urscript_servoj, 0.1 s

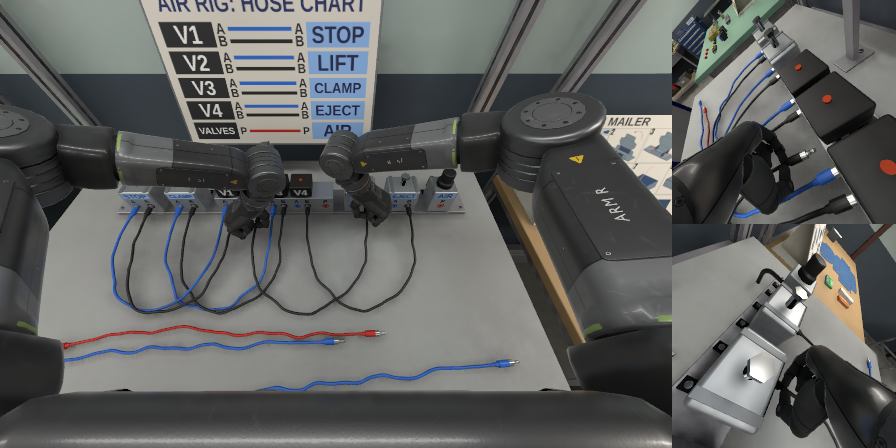R joints 91 11 -113 81 -91 94 -17, 461 -79 892, -4 18 -98, -6 -98 -17, 0, tips 15 38 106, 19 53 109, 7 45 62, -10 44 56, -23 42 50. L joints 93 32 -116 102 -102 91 -15, 432 200 890, 2 -17 -98, 5 -98 17, 0, tips 17 -36 107, 20 -52 108, 6 -45 62, -11 -44 56, -23 -42 51. Torso joints 342. Base. Head 0 54. Camera 73 1 1423, 57 0 -82, 0 -100 0
servoj([1.5894, 0.1855, -1.9685, 1.4110, -1.5966, 1.6434, -0.3025]) # right
rq_move(255) # right
set_thumb([0.015, 0.038, 0.106]) # right
set_index([0.019, 0.053, 0.109]) # right
set_middle([0.007, 0.045, 0.062]) # right
set_ring([-0.010, 0.044, 0.056]) # right
set_little([-0.023, 0.042, 0.050]) # right
servoj([1.6273, 0.5579, -2.0207, 1.7762, -1.7725, 1.5950, -0.2642]) # left
rq_move(255) # left
set_thumb([0.017, -0.036, 0.107]) # left
set_index([0.020, -0.052, 0.108]) # left
set_middle([0.006, -0.045, 0.062]) # left
set_ring([-0.011, -0.044, 0.056]) # left
set_little([-0.023, -0.042, 0.051]) # left
set_torso([0.342])
set_base([0.000, 0.000, 0.0000])
set_head([-0.0011, 0.9438])

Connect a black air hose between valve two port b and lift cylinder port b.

servoj([1.5892, 0.1848, -1.9688, 1.4137, -1.5956, 1.6439, -0.3002]) # right
set_thumb([0.021, 0.062, 0.090]) # right
set_index([0.025, 0.030, 0.090]) # right
set_middle([0.007, 0.045, 0.063]) # right
set_little([-0.022, 0.042, 0.050]) # right
servoj([1.6189, 0.5367, -1.9978, 1.6777, -1.6876, 1.6217, -0.3453]) # left
rq_move(254) # left
set_thumb([0.019, -0.049, 0.100]) # left
set_index([0.021, -0.040, 0.101]) # left
set_ring([-0.011, -0.044, 0.055]) # left
set_little([-0.022, -0.042, 0.051]) # left
set_base([0.000, 0.000, -0.0002])
set_head([-0.0033, 0.9428])
